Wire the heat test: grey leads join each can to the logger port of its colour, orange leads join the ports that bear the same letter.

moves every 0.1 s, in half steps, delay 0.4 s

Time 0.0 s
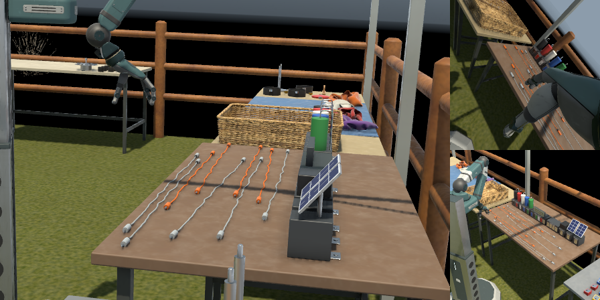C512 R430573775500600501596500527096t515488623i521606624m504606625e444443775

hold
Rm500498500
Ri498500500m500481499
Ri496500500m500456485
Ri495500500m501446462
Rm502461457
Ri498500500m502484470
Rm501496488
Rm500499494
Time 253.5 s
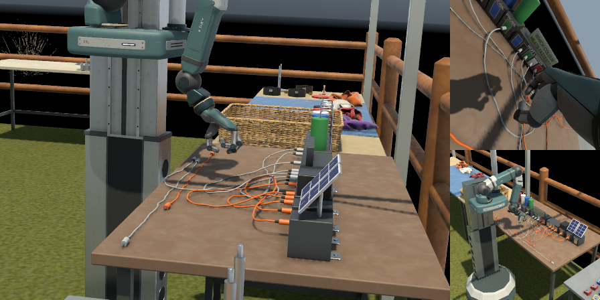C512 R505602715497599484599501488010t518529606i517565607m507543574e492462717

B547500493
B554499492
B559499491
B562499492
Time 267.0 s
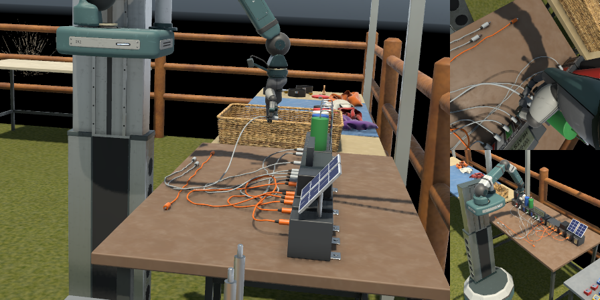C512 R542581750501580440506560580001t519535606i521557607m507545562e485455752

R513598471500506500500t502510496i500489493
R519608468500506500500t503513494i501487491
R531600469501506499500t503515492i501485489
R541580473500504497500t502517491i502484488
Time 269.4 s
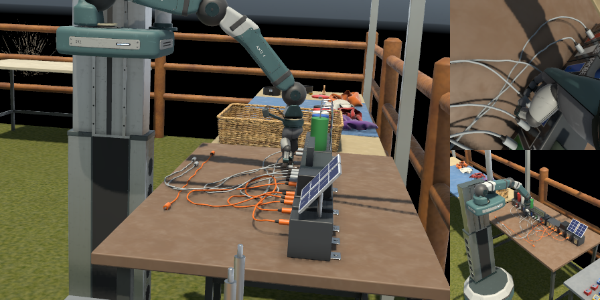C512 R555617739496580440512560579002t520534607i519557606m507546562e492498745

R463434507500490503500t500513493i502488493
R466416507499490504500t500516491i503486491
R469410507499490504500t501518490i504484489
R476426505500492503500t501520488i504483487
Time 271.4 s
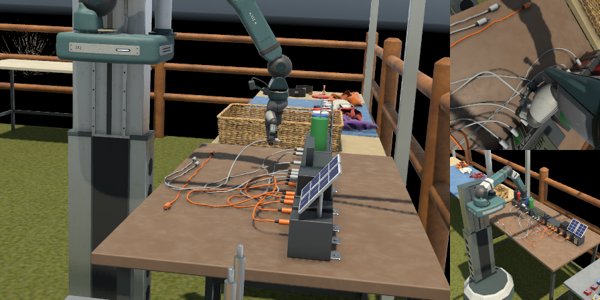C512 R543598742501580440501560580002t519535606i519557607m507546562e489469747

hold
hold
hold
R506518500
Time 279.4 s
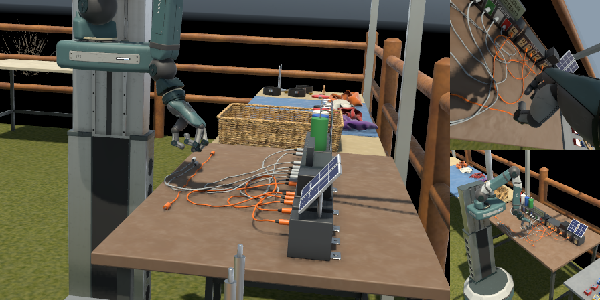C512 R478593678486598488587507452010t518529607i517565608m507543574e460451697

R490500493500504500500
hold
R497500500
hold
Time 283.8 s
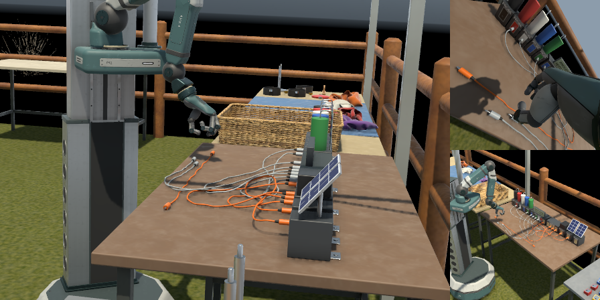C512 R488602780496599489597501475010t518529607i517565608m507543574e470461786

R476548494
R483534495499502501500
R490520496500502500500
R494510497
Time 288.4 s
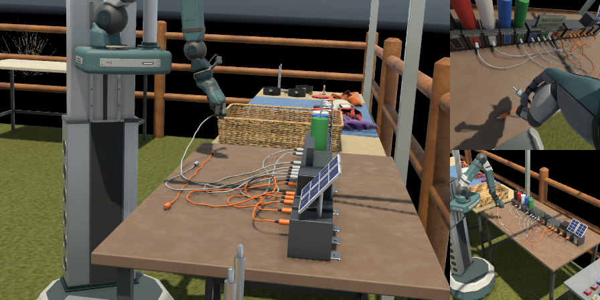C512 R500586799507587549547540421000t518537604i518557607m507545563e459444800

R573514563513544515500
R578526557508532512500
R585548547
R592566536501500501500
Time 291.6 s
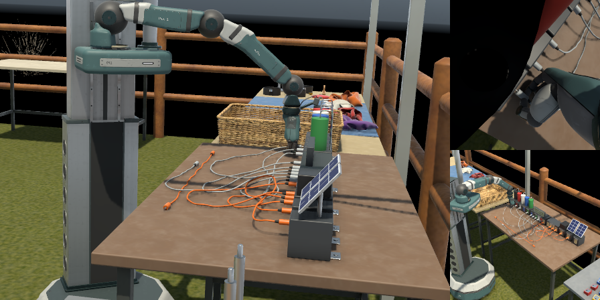C512 R570619829515580559483561422000t518537605i519557607m507545563e490510818

R504498498500502497500
R506496497
R510492495501504496500
R511492497500504494500
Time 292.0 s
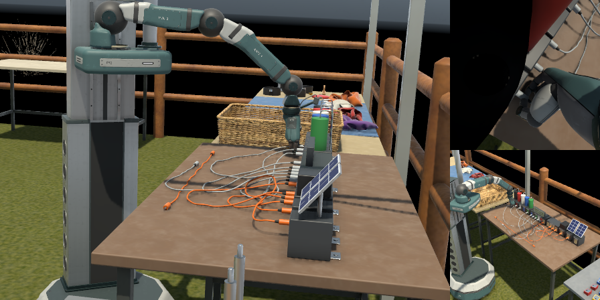C512 R572618829519579558483561423000t518536605i519557607m507545563e490509818

R513494498501504493500
R515494498501504493500
R518494498501504493500
R518496498501504493500
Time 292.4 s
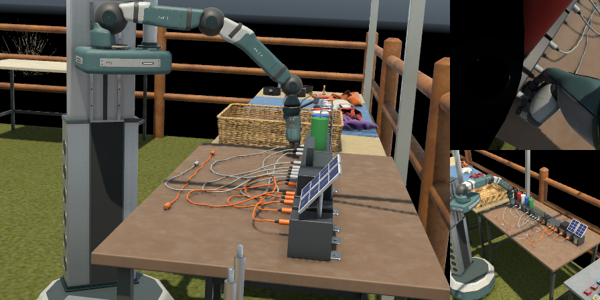C512 R573618828522578558482562423000t518536605i519557607m507545563e490508818

R515494498501504493500
R515494498
hold
Rt504520486i504480486
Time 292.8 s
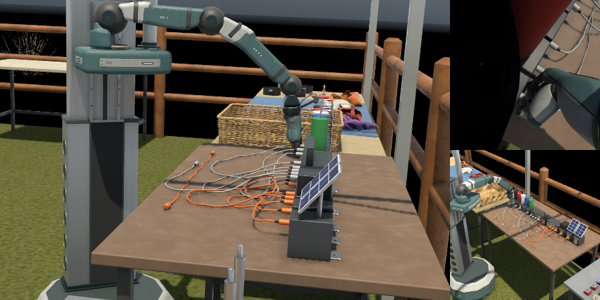C512 R574618828527577558482563424000t517537605i519557607m507545563e490508818

hold
R511496500t503513493i503487493
R501498499500500500500t501502500i500497499
R493500499t501498501i500501500
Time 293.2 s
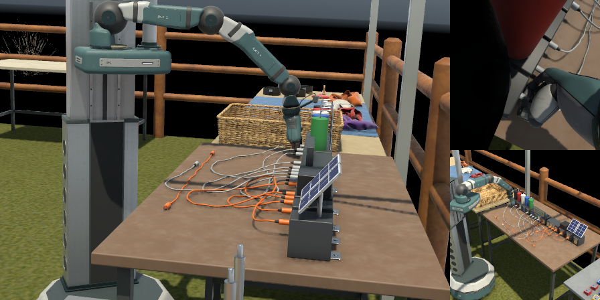C512 R575618828530576557482563425000t516537605i519557607m507545563e490507818

R492502500t500496501i500503499
R487500502t500494501i499506499m500500502
R479496502t500493501i499506500m500499506
R476488502t501496500
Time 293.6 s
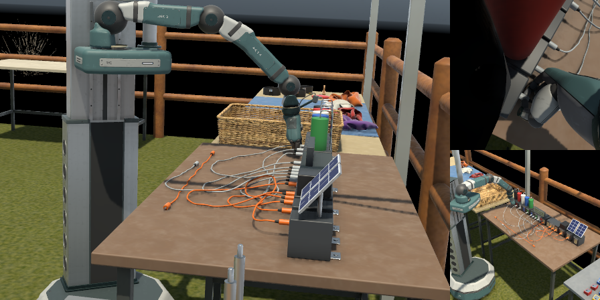C512 R575617828530576557482564425001t516536606i518558608m507545563e490507818

R477476498t501499500m500500506
R476460494500498500500m500500506
R467446491499490499500t501501500
R456444492497478494500
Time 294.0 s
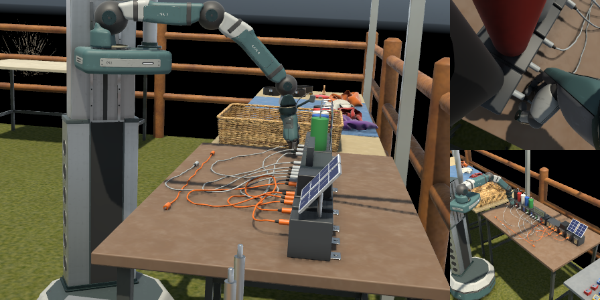C512 R571617828530576557482564425011t516528607i518565607m507544567e490503818

R445456495494462489500
R439472501491450486500
R439484504488448486500
R442492503488448486500
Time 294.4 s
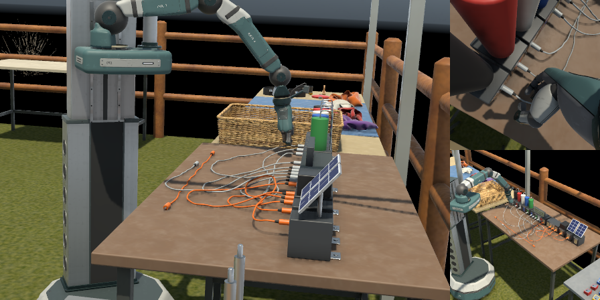C512 R565608827528576558487563423011t517529607i517566607m507543573e488490817

R445496506485448486500
R446498508485448486500
R448498509484450485500i500499500
R451498509483450486500
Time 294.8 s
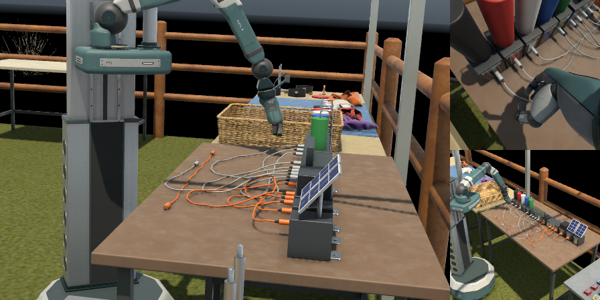C512 R551602827514578561522557421011t517529607i517566607m507543574e483475816

R451498509483450486500
R451498509480450487500
R451498509480450487500
R449500510478452485500
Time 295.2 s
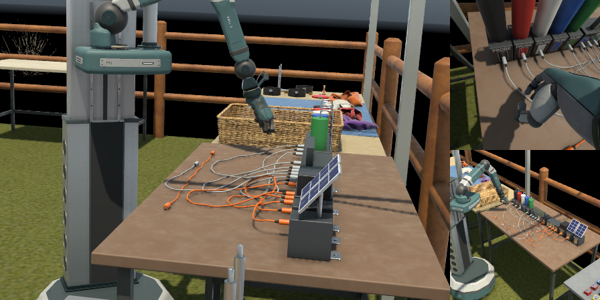C512 R539602828501584554557544431010t517529607i517565607m507543574e480468816

R448498512478452485500
R445498512477452487500
R442500512477452487500
R441500513475454485500
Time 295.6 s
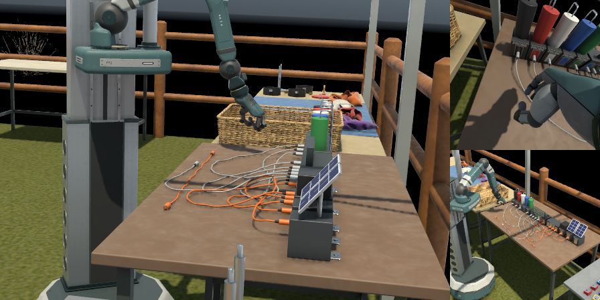C512 R528602829493592539584527452010t518529607i518565607m507543574e477464817

R437500512475454485500
R437500512477458487500
R447500510483468489500
R462500508488478495500
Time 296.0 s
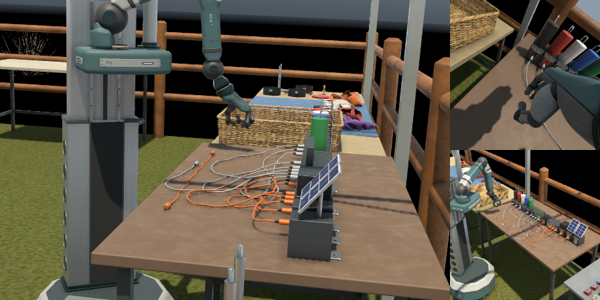C512 R516602830493598519598510483010t518529607i518565607m507543574e475461820

R482500505494490497500
hold
hold
B500500499
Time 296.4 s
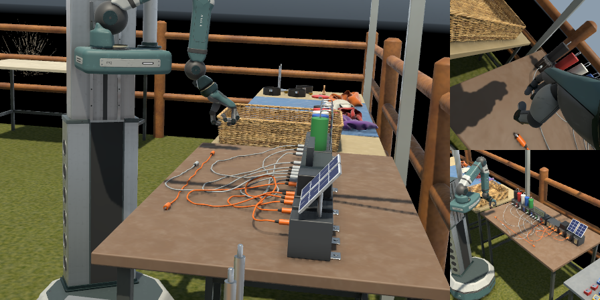C512 R504602831500600502600500510010t518529607i518565607m507543574e475461823

B504500493
B513500480
R501500496 B523499466
B531499457
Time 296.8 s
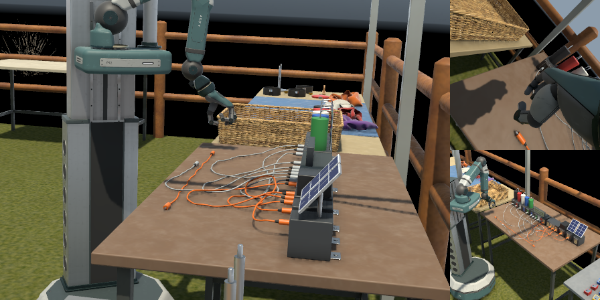C512 R503602831500600501599500513010t518529607i518565607m507543574e475461824

B538499451
R500500500 B541499444
B541499440
B538499443
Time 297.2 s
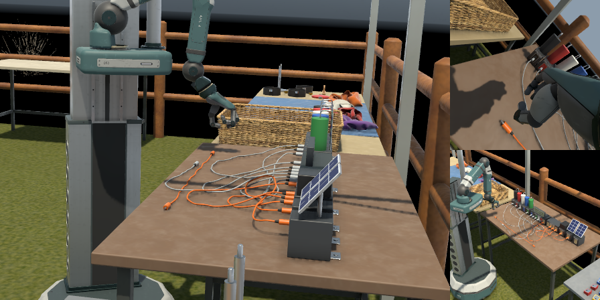C512 R505602814500600501600500503010t518529607i518565607m507543574e476461813

B533499450
B525500462
B516501478
R499500504
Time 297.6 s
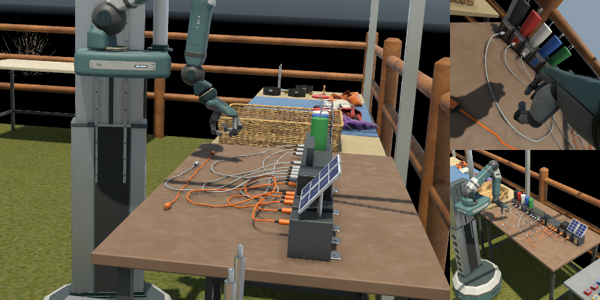C512 R506602778500600501599500484010t518529607i518565607m507543574e477461782

hold
hold
hold
hold
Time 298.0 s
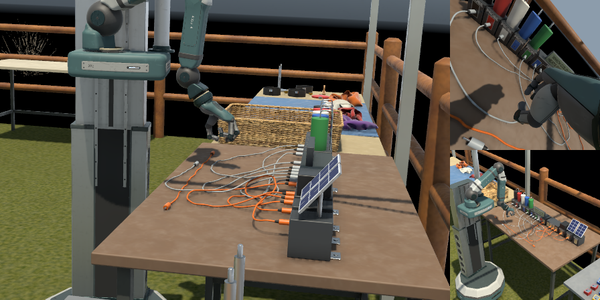C512 R504602758501600501597500474010t518529607i518565607m507543574e475461762

hold
hold
hold
B500500500
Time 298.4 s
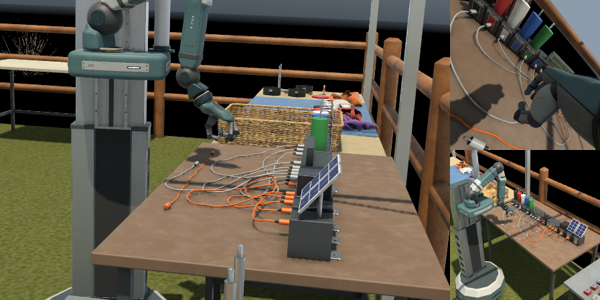C512 R504602759501600501597500474010t518529607i518565607m507543574e475461762

R500494500
R500482500e500482500
R500466500e501466499
R500454500e500454500
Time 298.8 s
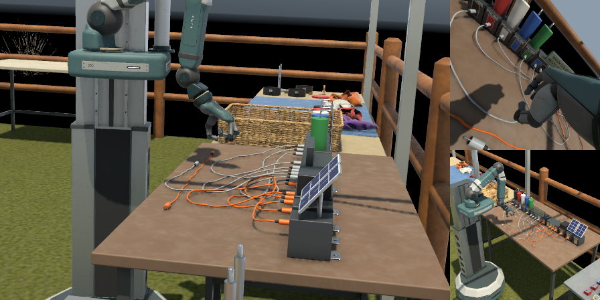C512 R504602758501600501597500474010t518529607i518565607m507543574e475461762

R499448501e493448502
R499454501e496454502
R500458500e500460500
R500458500e500458500
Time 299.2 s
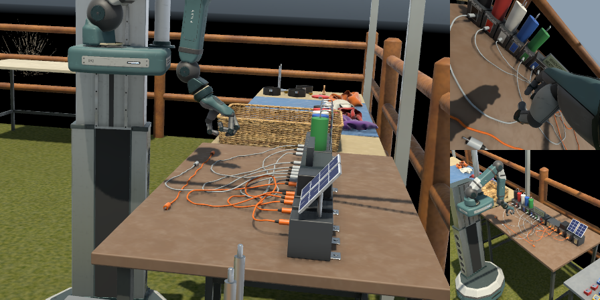C512 R504596758501600501597500474010t518529607i518565607m507543574e475457762

R500462500e501462499
R499476499e508476497
hold
R500500500
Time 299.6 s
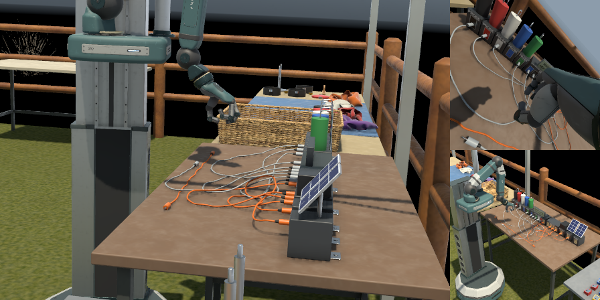C512 R504586759501600501597500474010t518529607i518565607m507543574e474447762

hold
hold
hold
R503514497
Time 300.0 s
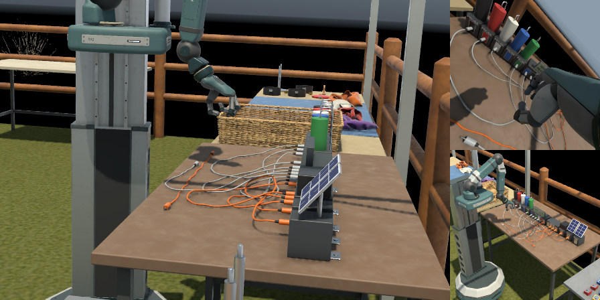C512 R503582758501600501597500474010t518529607i518565607m507543574e475441762

R506532497
R501550496500502500500
R493564496
R476580499500502500500
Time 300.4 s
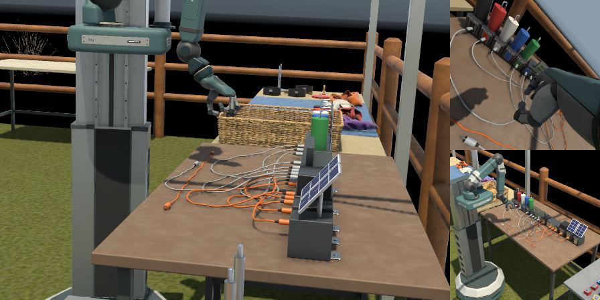C512 R504582758501600501597500474010t518529607i518565607m507543574e475441762

R458588504500502500500
R440590512500502500500
R427584517
R434566515
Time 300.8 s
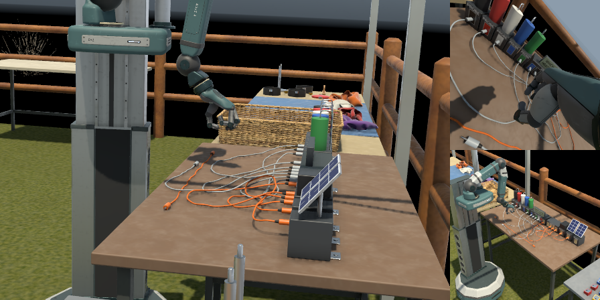C512 R503594758500600501596500473010t518529607i518565607m507543574e480452760

R450548513
R465530511
R478516506
R487506502
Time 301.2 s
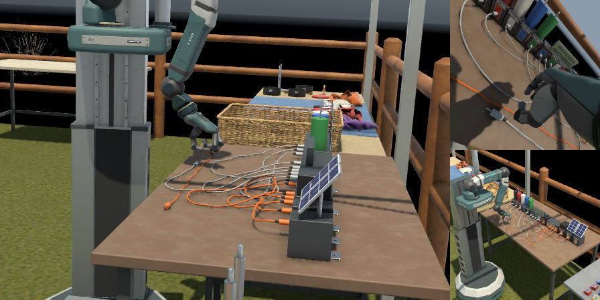C512 R489613760500600501596500472010t518529607i518565607m507543574e487474757

R493502502
hold
hold
hold
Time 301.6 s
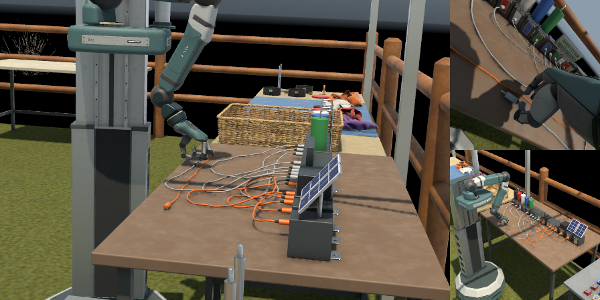C512 R483619762500600501596500472010t518529607i518565607m507543574e488486757

R500504503503502500500
R500508506
R502512507503502500500
R502514507
R503514508501500499500
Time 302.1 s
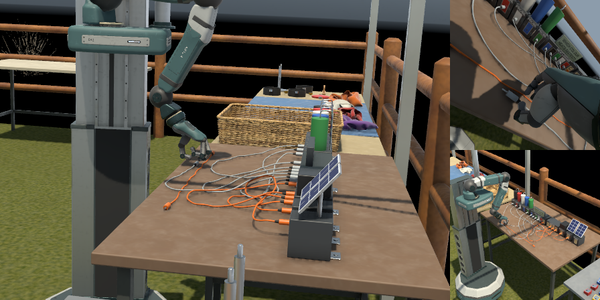C512 R482619762500600501596500472010t518529607i518565607m507543574e488486757

R502514510501498499500
R502514507
R502512504500498500500
hold
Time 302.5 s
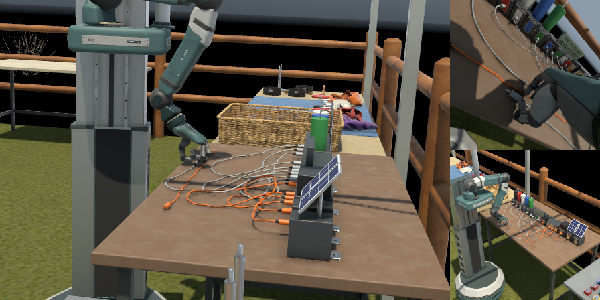C512 R483622764500600503596501471010t518529607i518565607m507543574e489489758

Ri500501501
hold
Ri500501502
Rt500505500i500497502
